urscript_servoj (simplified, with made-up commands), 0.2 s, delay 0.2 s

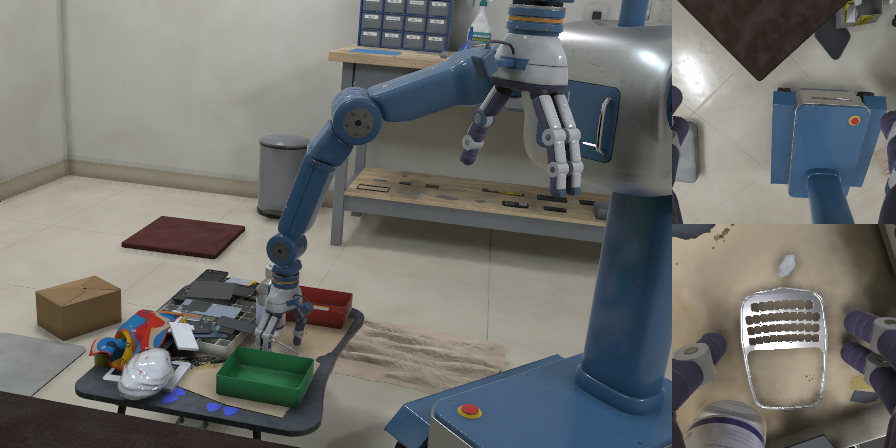R joints 74 29 58 27 -19 -69, 434 -476 278, 0 0 -100, 96 28 0, 78, tips 0 -48 146, 12 47 147, -12 47 147. L joints 157 0 91 0 -65 90, 547 225 854, 0 0 -100, 0 -100 0, 126, tips 0 75 145, 12 -74 147, -12 -74 147. Torso joints 457. Camera 1165 788 1025, -53 -79 -30, -84 54 7
right: servoj([1.2874, 0.5072, 1.0114, 0.4631, -0.3247, -1.2128])
right: rq_move(98)
right: set_thumb([0.000, -0.048, 0.146])
right: set_index([0.012, 0.047, 0.147])
right: set_middle([-0.012, 0.047, 0.147])
left: servoj([2.7362, 0.0001, 1.5926, 0.0000, -1.1268, 1.5711])
left: rq_move(0)
left: set_thumb([0.000, 0.075, 0.145])
left: set_index([0.012, -0.074, 0.147])
left: set_middle([-0.012, -0.074, 0.147])
set_torso([0.457])

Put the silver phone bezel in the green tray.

right: servoj([1.2465, 0.4947, 0.9593, 0.4761, -0.3449, -1.2136])
right: rq_move(99)
left: servoj([2.7326, -0.0025, 1.5878, 0.0014, -1.1293, 1.5716])
